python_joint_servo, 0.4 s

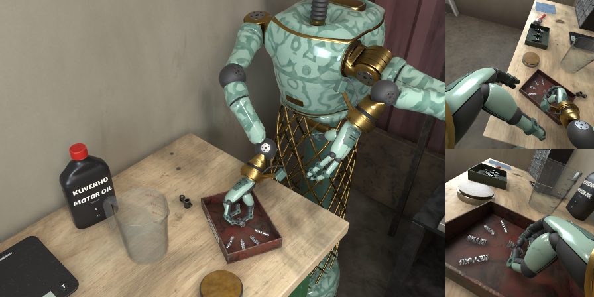R joints 79 -17 52 61 39 58 -31, 473 100 11, 26 37 -89, 89 -45 7, 1, tips 16 27 90, 16 45 92, 5 37 54. L joints 155 97 41 136 86 68 -81, 354 212 221, 12 -73 -67, -77 -50 40, 81, tips 13 10 103, 18 -89 104, 3 -89 105. Torso joints 744. Camera 1039 589 825, -57 -55 -61, -69 73 -1
right.servo_j([1.382, -0.299, 0.900, 1.065, 0.689, 1.015, -0.543])
right.gripper.move(0.001)
right.move_thumb(0.016, 0.027, 0.090)
right.move_index(0.016, 0.045, 0.092)
right.move_middle(0.005, 0.037, 0.054)
left.servo_j([2.709, 1.689, 0.715, 2.369, 1.501, 1.189, -1.412])
left.gripper.move(0.081)
left.move_thumb(0.013, 0.010, 0.103)
left.move_index(0.018, -0.089, 0.104)
left.move_middle(0.003, -0.089, 0.105)
torso.move(0.744)

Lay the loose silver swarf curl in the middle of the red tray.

right.servo_j([1.347, -0.317, 0.884, 1.012, 0.679, 0.992, -0.541])
right.move_thumb(0.016, 0.030, 0.089)
right.move_index(0.016, 0.042, 0.090)
right.move_middle(0.005, 0.037, 0.055)
left.servo_j([2.709, 1.687, 0.714, 2.368, 1.501, 1.186, -1.413])
